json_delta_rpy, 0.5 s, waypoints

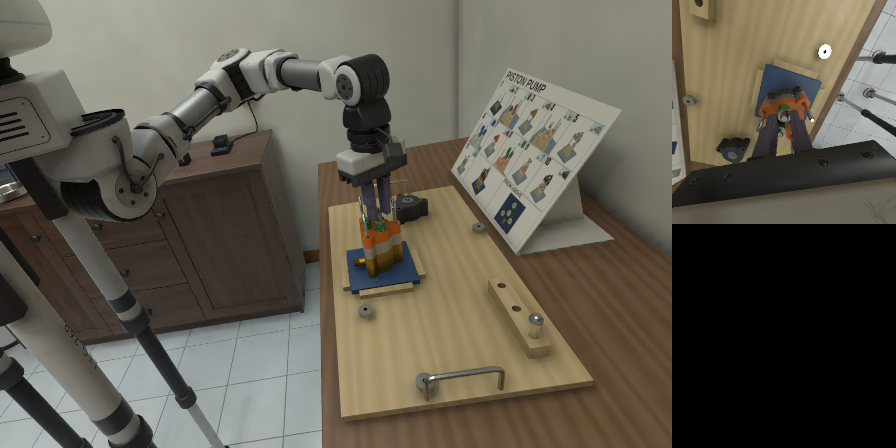R 640 -135 162, 0 -1 -100, -99 -14 0, 19. Base. Camera 377 -665 504, 27 81 -52, 90 -41 -17

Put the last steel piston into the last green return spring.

{"arm": {"position": {"x": 29.1, "y": -90.9, "z": 1.3}, "rotation": {"roll": 0.6, "pitch": -0.1, "yaw": 9.4}}, "base": {"forward": 0.0, "left": 0.1, "turn_left": 0.0}}
